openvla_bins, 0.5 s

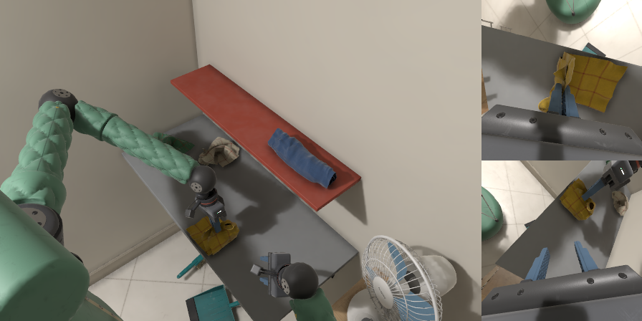R 70 318 1087, -35 13 93, 2 -99 15, 49. L -82 230 1267, 18 82 54, -60 -35 72, 4. Base. Camera 1164, 0 -69 -72

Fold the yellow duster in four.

128 128 128 128 128 128 113 106 120 157 99 144 112 0 128 128 128
